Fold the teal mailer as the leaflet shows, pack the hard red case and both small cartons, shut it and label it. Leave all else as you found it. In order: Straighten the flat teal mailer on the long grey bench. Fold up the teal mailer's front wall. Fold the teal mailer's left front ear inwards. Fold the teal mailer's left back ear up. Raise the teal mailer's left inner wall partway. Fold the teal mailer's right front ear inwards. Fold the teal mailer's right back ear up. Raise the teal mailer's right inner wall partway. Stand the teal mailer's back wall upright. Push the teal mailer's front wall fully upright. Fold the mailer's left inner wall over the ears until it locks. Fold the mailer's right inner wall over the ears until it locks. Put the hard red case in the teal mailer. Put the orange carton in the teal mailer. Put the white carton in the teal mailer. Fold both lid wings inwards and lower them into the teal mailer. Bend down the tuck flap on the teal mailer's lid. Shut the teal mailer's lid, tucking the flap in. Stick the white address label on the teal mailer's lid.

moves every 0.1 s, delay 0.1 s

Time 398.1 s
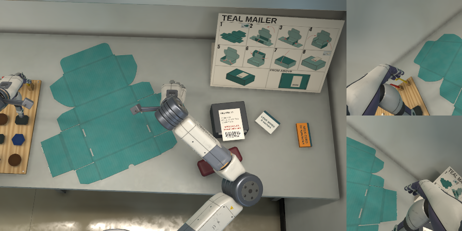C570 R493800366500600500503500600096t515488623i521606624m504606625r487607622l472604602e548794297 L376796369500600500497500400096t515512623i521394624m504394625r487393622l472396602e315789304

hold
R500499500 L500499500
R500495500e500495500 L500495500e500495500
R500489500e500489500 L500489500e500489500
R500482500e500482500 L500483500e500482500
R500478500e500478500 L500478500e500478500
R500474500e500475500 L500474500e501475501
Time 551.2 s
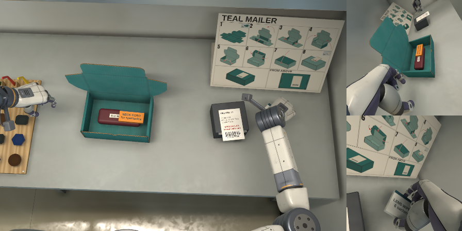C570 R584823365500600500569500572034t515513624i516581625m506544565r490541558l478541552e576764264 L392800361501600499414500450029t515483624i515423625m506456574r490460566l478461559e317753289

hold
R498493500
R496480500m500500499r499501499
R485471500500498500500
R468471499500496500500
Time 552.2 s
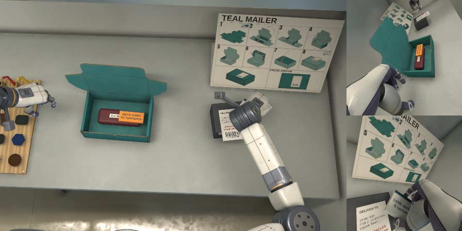C570 R559812364500600500561500580035t515513624i516581625m506545563r490542556l478541551e576763266 L392800361501600499414500450029t515483624i515423625m506456574r490460566l478461559e317753289

R439500498499492501500e489510518
R440501498500492500500e487513520
R439500499500492500500e484514523
R440500499500492500500e481514524
R440500499499492501500e479514525
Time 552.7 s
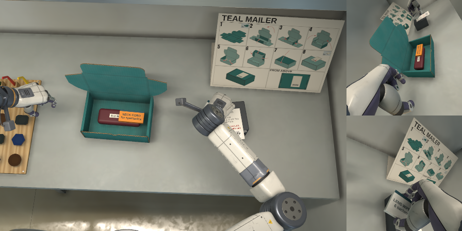C570 R529812363500600500549500587035t515513624i516581625m506545563r490542556l478541551e570769275 L392800361501600499414500450029t515483624i515423625m506456574r490460566l478461559e317753289

R440500499500492500500e476514527
R441500501500492500500e473513528
R440500502500492500500e470512529
R440500504500492501500e467511529
R440500505500492500500e464510530
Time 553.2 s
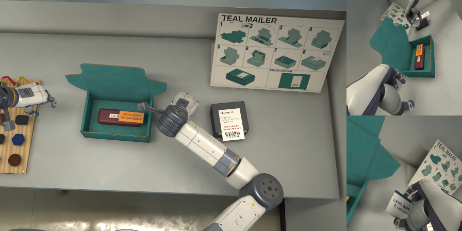C570 R499812363500600500536500593035t515513624i516581625m506545563r490542556l478541551e558775288 L392800361501600499414500450029t515483624i515423625m506456574r490460566l478461559e317753289

R440500506500492500500e462508529
R440500506500492500500
R440500506500492500500t502509500i500491500r500501499
R440500506500491500500
R441500506500492500500
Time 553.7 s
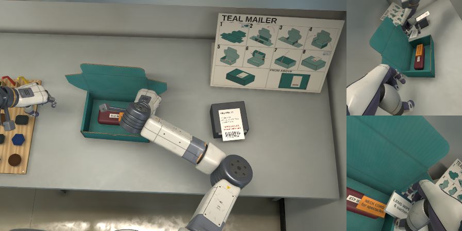C570 R470812366500600500523500597035t516513624i515581625m506545563r490543556l478541551e538780302 L392800361501600499414500450029t515483624i515423625m506456574r490460566l478461559e317753289

R441502506500492501500e457499519
R441504506500492501500e456498517
R448515505501493500500t499509499e460502511
R459532503500494500500e467511502
R474541502e479515496
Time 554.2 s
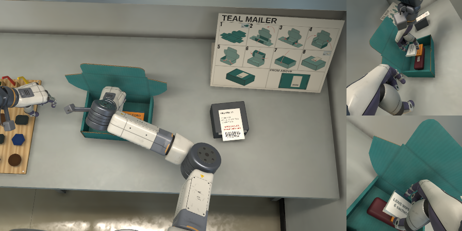C570 R440818369500600499509501600035t516513625i515581626m506545563r490543556l478541551e514781311 L392800361501600499414500450029t515483624i515423625m506456574r490460566l478461559e317753289

R489538501
R498531500
R501524500
R501517500
R500512500
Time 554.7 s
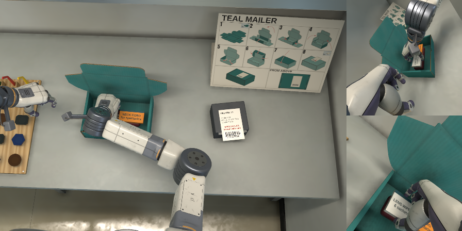C570 R437831370500600499509501600035t515513625i515581626m506545563r490543556l478541551e511786309 L392800361501600499414500450029t515483624i515423625m506456574r490460566l478461559e317753289

R500507500
hold
hold
hold
Rt500505500i500495500 L503497502504506500500t500495500i500504500
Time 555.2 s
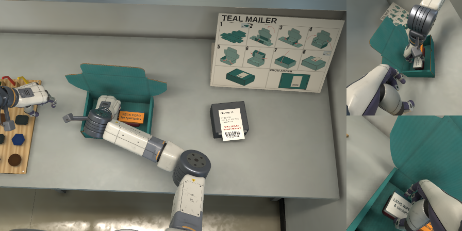C570 R437834369500600499508501600035t515513625i515581626m506545563r490543556l478541551e511788308 L392800361501600499414500450029t515483624i515423625m506456574r490460566l478461559e317753289

R501498500t501500500i500499500 L506493505508513499500
R501488501501499500500t500498500i500502500 L510489507511521497500t500495500i500504500
R502475501t500496500i500504500 L512487509513526497500t500496500i500504500
R501463501t499491500i500509500m500499503r500499502l500499502e504484509 L513486510515529497500t500496500i500504500
R502458500500499500500t499506500i500495500m500499512r500497510l501498509e504481511 L513486510516529496500i500504500
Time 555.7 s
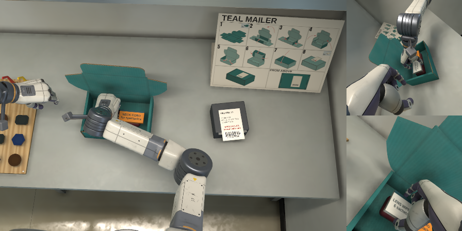C570 R438828370500600500508500600039t515510625i515584626m506545563r490543556l478541551e512786308 L396795364506599514403509478020t516478624i515428625m506456574r490460566l478461559e318754291

R506455500502494499500t500511500i500490500e512480509 L513487510516529496500t500496499i500504499
R513457498505487497500t500510499i500491499e523482505 L513487511516529496500t500499500i500502500
R522464498508478496500t500510499i500489499e539482499 L513486512516529497500t500494499i501505499m500500499
R528472497510471495500t500508500i500494500 L514487514516529497500t499501500i499498500m500500501
R532480497511467495500 L515488518516529497500t500494499i500505499m500500499r500500499
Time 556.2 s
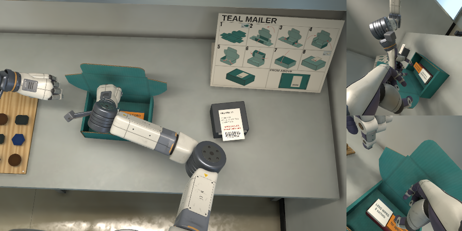C570 R444808369503600508486492599024t515520624i515574625m506544574r490540566l479539560e520777311 L403789370524591533406514530013t516472624i516433625m506456574r490460566l478461559e325758298

R532482496511466495500t500502500i500496500 L516490523516529497500t499503501i499498501m500500501r500500501
R533484496511467495500 L517494532515527497500e540496534
R533484497511467495500t501505499i501491499m500500498r500500499l500500498 L518497539514525497500r500500501
R533485497511467495500t500502500i500497500m499500500r500501500l500500499 L516499536511520498500t500502500
R533485497510467495500t501506499i501494499m500500498r500501499l500500498 L512500528508514499500
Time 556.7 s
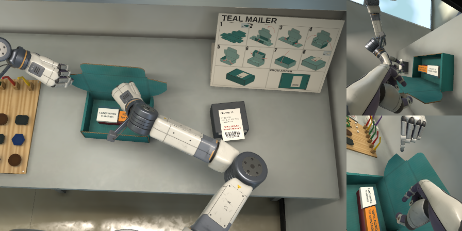C570 R460799368502596529434479572014t515526624i515567625m506544573r490540565l479539559e547769302 L412784385546580538430506572016t515474625i515431626m506457574r490460566l478461559e342758312

R533485497510467495500t500498500i500503500m500500501r500500501l500500501 L506500515505507500500
R532485497511467495500e532468477
R532485498511468496500
R531485499510470496500
R530486501510470496500
